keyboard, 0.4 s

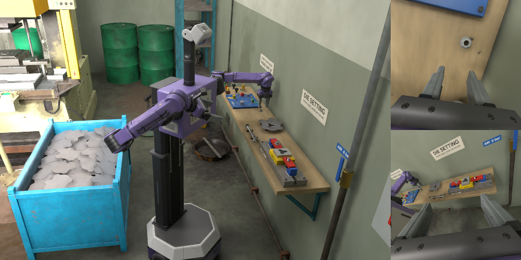R 89 604 1309, 76 44 47, 36 31 -88, 94. L 494 944 2158, -2 100 7, 99 0 15, 45. Base. Camera 1018, 1 47 88, 100 -1 0

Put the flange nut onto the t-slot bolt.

L> d3 f14 w39 k3 q7 l1
